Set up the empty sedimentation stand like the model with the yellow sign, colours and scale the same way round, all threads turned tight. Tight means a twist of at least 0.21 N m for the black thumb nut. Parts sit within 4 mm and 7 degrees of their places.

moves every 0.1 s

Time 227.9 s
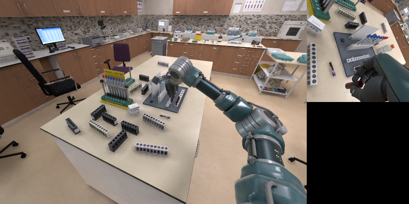C536 R524593392520598505474500597006t516538624i522559623m504559621r488569622l473571609e583573317 E471535

B556543478
B557543478
B557543478
B557543478
B557543478
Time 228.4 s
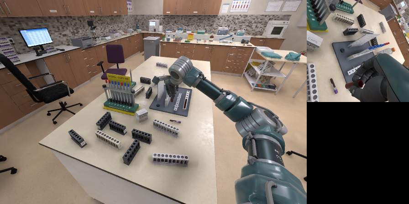C536 R525593392520598505474500597006t516538624i522559623m504559621r488569622l473571609e583573317 E471535

B556543478
B554542478
B553540479
B552539480
B549538481
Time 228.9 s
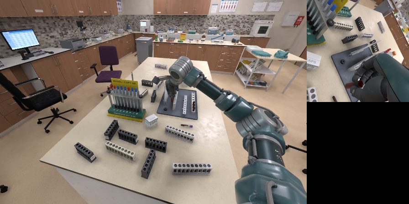C536 R525592392520598505474500597006t516538624i522559623m504559621r488569622l473571609e584573317 E471535

B547536482
B544534483
B542532483
B538529484
B535527486
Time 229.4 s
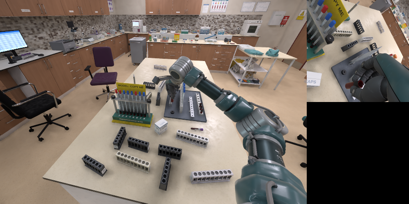C536 R525593392520598505474500597006t516538624i522559623m504559621r488569622l473571609e584573317 E471535

B531524488
B528522489
B524518491
B520515493
B515512494
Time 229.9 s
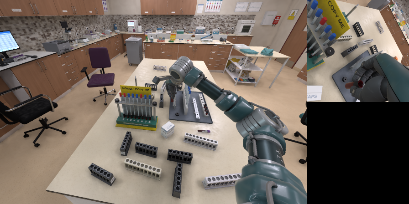C536 R525593392520598505474500597006t516538624i522559623m504559621r488569622l473571609e584573317 E471535

B511509495
B507506497
hold
B501503499
B503507497
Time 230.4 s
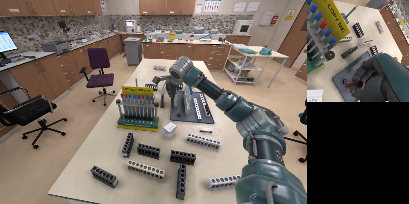C536 R525593391520598505474500597006t516538624i522559623m504559621r488569622l473571609e584573317 E471535

B506513495
B510518494
B512524493
B515529490
B517533488
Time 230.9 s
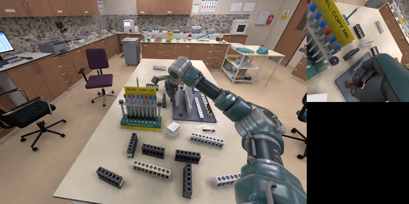C536 R524593392520598505474500597006t516538624i522559623m504559621r488569622l473571609e582573317 E471535

B519537486
B521542485
B524546484
B526550483
B527553482
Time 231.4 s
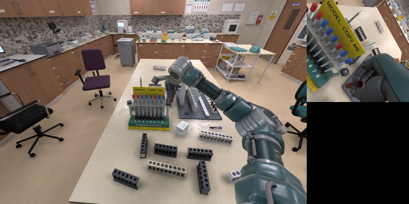C536 R524593392520598505474500597006t516538624i522559623m504559621r488569622l473571609e582573317 E471535

B529556480
B531558479
B532561478
B533563478
B534564477
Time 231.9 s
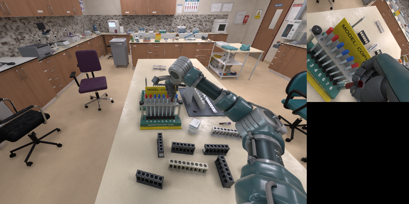C536 R524593392520598505474500597006t516538624i522559623m504559621r488569622l473571609e583573317 E471535

B534565477
B534566477
B535567477
B535567476
B535566476
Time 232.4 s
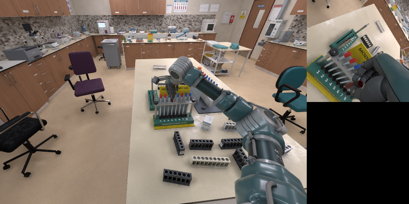C536 R524593392520598505474500597006t516538624i522559623m504559621r488569622l473571609e583573317 E471535

B534565477
B533564478
B532562478
B531559479
B530557480
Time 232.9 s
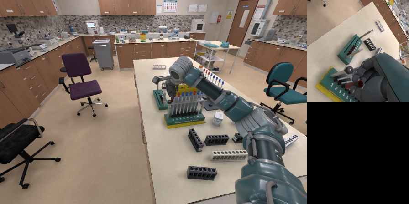C536 R525592392520598505474500597006t516538624i522559623m504559621r488569622l473571609e584573317 E471535

B528554481
B527551482
B525547483
B522543485
B520539486
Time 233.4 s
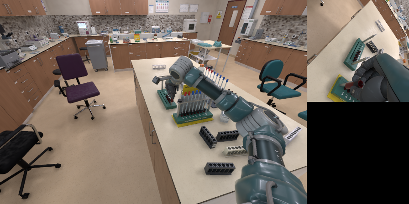C536 R525593392520598505474500597006t516538624i522559623m504559621r488569622l473571609e584573317 E471535

B518535488
B515530489
B512525491
B510520493
B508515495
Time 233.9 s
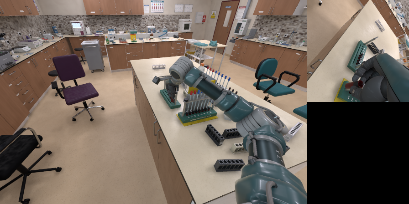C536 R525593392520598505474500597006t516538624i522559623m504559621r488569622l473571609e584573317 E471535

B505510497
hold
B502501499
B507500497
B513501495
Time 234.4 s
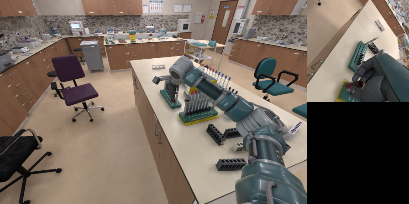C536 R525592392520598505474500597006t516538624i522559623m504559621r488569622l473571609e583573318 E471535

B519501494
B524501494
B530501492
B535501490
B539501488
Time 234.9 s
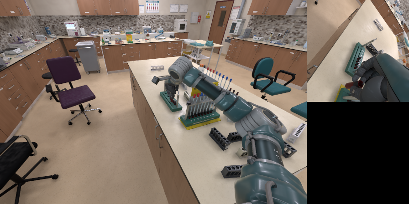C536 R524593392520598505474500597006t516538624i522559623m504559621r488569622l473571609e583573318 E471535

B542502487
B545502486
B549501486
B551501485
B553502485
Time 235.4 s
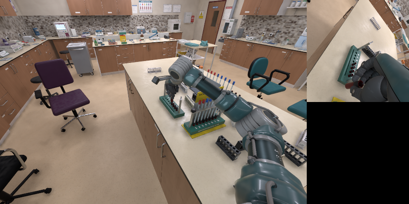C536 R524592392520598505474500597006t516538624i522559623m504559621r488569622l473571609e583573318 E471535

B554502484
B554501484
B554501484
B553501484
B552502484
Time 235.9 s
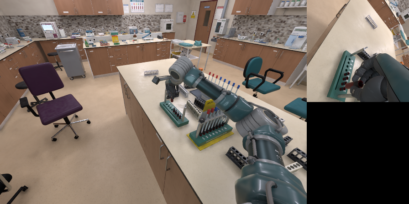C536 R525593392520598505474500597006t516538624i522559623m504559621r488569622l473571609e583573317 E471535

B549502485
B547502486
B544501487
B540501488
B535501489
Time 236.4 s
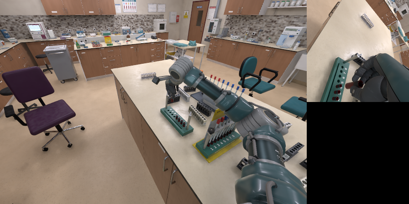C536 R525593391520598505474500597006t516538624i522559623m504559621r488569622l473571609e584573316 E471535

B531501491
B526501492
B521501494
B515500495
B510500497
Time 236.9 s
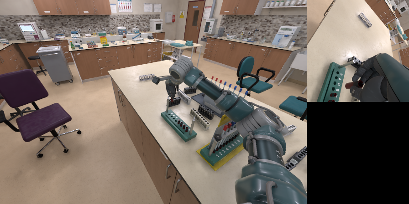C536 R525593391520598505474500597006t516538624i522559623m504559621r488569622l473571609e584573316 E471535

hold
hold
hold
R501506501500505500500
R503515505500510501500
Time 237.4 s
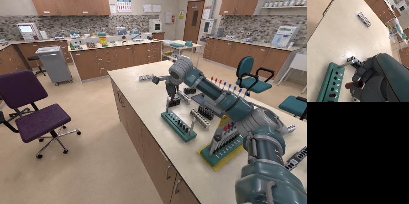C536 R525593392520598505476500597006t516538624i522559623m504559621r488569622l473571609e583574318 E471535

R505524507500514502500
R508528508500517502500
R511534510500522502500
R512539511500525503500
R512542512500527503500
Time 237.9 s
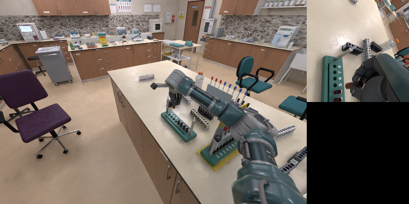C536 R530610397516599498511500599006t516538624i522559623m504559621r488569622l473571609e580580318 E471535

R513543512500527503500
R512543512500527503500
R512543512500527503500
R511541510500524502500e479513506
R510537509500521502500
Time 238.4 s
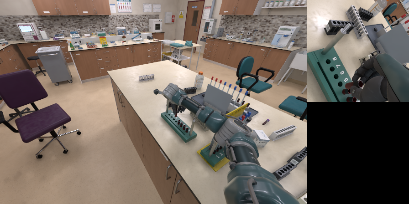C536 R536633404507599491557503582006t516538624i522559623m504559621r488569622l473571609e570588320 E471535

R508529506501516501500
R505522503501510501500
R502511500500505500500
R500503499500502500500
hold
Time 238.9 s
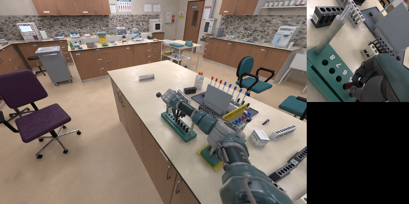C536 R539643407504599490570504571006t516538624i522559623m504559621r488569622l473571609e565592321 E471535

hold
hold
hold
R500499499
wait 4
R499501498498500500500
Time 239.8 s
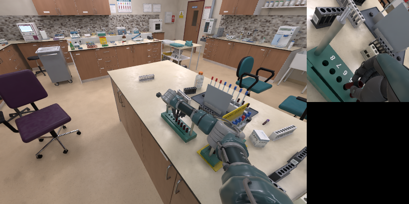C536 R539643407504599490570504571006t516538624i522559623m504559621r488569622l473571609e564592322 E471535

R499503498
R499504498
R500505498
R501505498
R500505498
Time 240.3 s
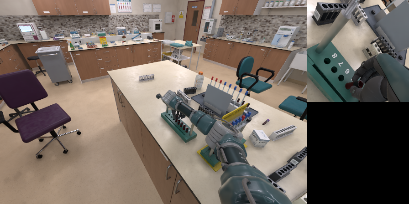C536 R539646407504599489570505571006t516538624i522559623m504559621r488569622l473571609e563592322 E471535

R500505498
R499505499
R499504499
R500504498
R500505498
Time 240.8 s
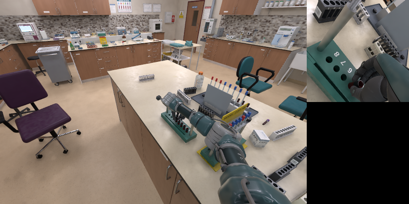C536 R539650407504599489570505571006t516538624i522559623m504559621r488569622l473571609e563594321 E471535

R500503498
hold
hold
Rt500508498i500497499m500497499
Rt500502500i500499500m500499500
R500497498t500499500i500501500m500501500r500501500l500501500
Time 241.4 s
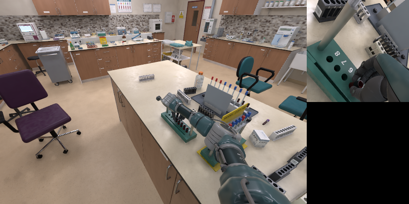C536 R539650407504599489570505571008t516537624i522560624m504560621r488569622l473571609e562594321 E471535

R500496498t500499500i500502500m500502500r500502500l500502500
R499493498t500498499i500502500m500502500r500503500l500503500
R499488498t500498500i500503500m500503500r500503500l500503500
R499480495t500496500i500503500m500503500r500503500l500503500
R498474490t500494500i500504500m500504501r500501500l500501500
